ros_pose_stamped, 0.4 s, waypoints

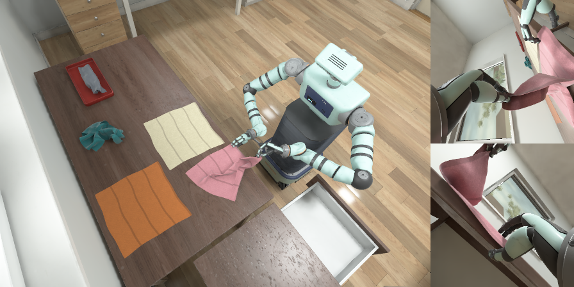R 624 -98 788, 90 0 -43, 43 0 90, 40, tips 13 13 104, 18 65 105, 4 66 105. L 618 64 929, 97 0 -24, -10 92 -38, 0, tips 13 -37 105, 16 -45 106, 4 -38 106. Base. Camera 1138 344 1965, -32 -38 -87, -82 57 5
right_pose: {position: {x: 0.6237, y: -0.0977, z: 0.7876}, orientation: {x: 0.597, y: 0.597, z: 0.379, w: 0.378}}
right_gripper: {position: 0.0396}
right_thumb: {thumb_x: 0.0128, thumb_y: 0.0132, thumb_z: 0.1044}
right_index: {index_x: 0.0178, index_y: 0.0651, index_z: 0.1053}
right_middle: {middle_x: 0.0037, middle_y: 0.0657, middle_z: 0.1053}
left_pose: {position: {x: 0.6176, y: 0.0638, z: 0.9286}, orientation: {x: -0.159, y: 0.772, z: -0.123, w: 0.603}}
left_gripper: {position: 0.0000}
left_thumb: {thumb_x: 0.0133, thumb_y: -0.0373, thumb_z: 0.1053}
left_index: {index_x: 0.0164, index_y: -0.0446, index_z: 0.1061}
left_middle: {middle_x: 0.0036, middle_y: -0.0384, middle_z: 0.1057}
base: {forward: 0.0000, left: 0.0000, turn_left: 0.000}

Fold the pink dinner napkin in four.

right_pose: {position: {x: 0.6276, y: -0.0947, z: 0.7879}, orientation: {x: 0.597, y: 0.598, z: 0.380, w: 0.377}}
right_gripper: {position: 0.0395}
right_thumb: {thumb_x: 0.0129, thumb_y: 0.0134, thumb_z: 0.1046}
right_index: {index_x: 0.0178, index_y: 0.0653, index_z: 0.1053}
right_middle: {middle_x: 0.0037, middle_y: 0.0653, middle_z: 0.1048}
left_pose: {position: {x: 0.6179, y: 0.0709, z: 0.9288}, orientation: {x: -0.174, y: 0.772, z: -0.136, w: 0.596}}
left_gripper: {position: 0.0001}
left_thumb: {thumb_x: 0.0144, thumb_y: -0.0556, thumb_z: 0.0979}
left_index: {index_x: 0.0163, index_y: -0.0322, index_z: 0.1011}
left_middle: {middle_x: 0.0041, middle_y: -0.0332, middle_z: 0.1027}
base: {forward: -0.0001, left: 0.0000, turn_left: 0.000}
